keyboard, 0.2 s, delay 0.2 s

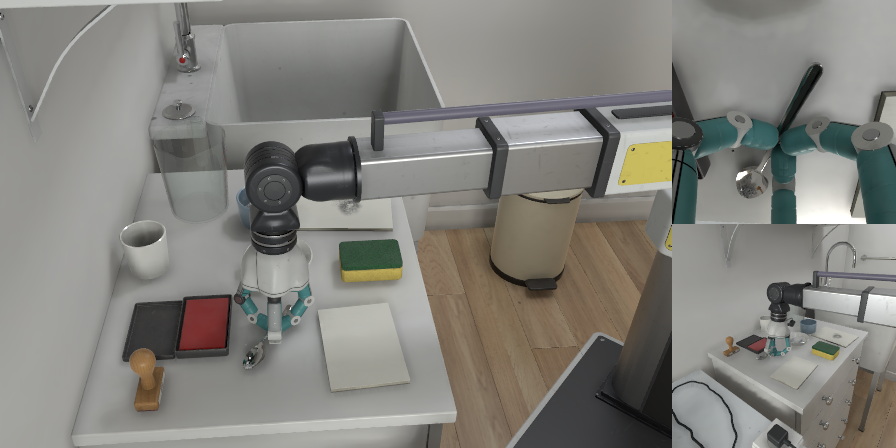R -92 695 674, -4 99 -10, 89 -1 -45, 3, tips 0 -13 132, 5 4 131, -8 4 131. Camera 699, -1 60 80, 100 1 0

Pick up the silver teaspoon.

> z20 thumb 0 -4 1 index 6 4 0 middle -5 3 1
